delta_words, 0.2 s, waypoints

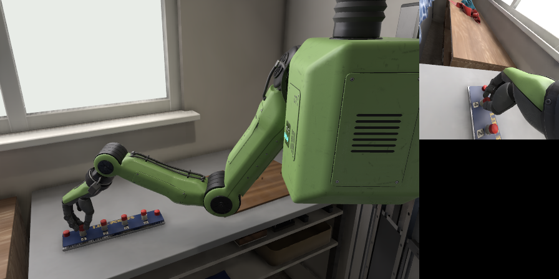R -349 492 693, 0 100 0, -98 0 21, 6, tips 15 36 124, 25 58 125, 6 57 124, -10 43 56. Base. Camera 538, 0 34 94, 100 1 0

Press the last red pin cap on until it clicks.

R away 1 tipaway 0 open 1t500498500i500501500m500502500r500500500 B500500500
